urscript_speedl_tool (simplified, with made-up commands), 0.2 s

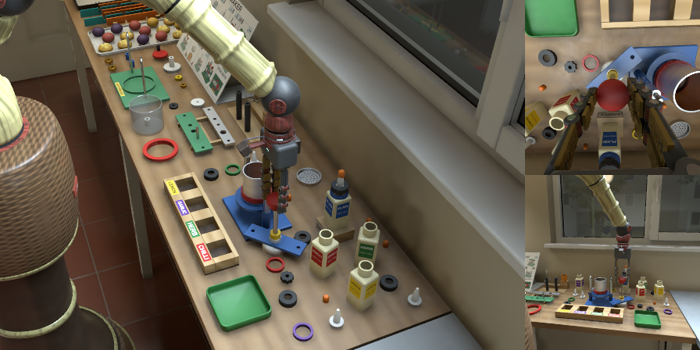R 45 984 1098, 0 100 0, -40 0 91, 45. Base. Camera 2001, 1 64 77, 100 -1 0

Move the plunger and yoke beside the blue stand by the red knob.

speedl(in_tool([0.000, 0.000, 0.000, 0.00, 0.00, 0.00]), a=5)
rq_move(182)
set_base([0.000, 0.000, 0.00])
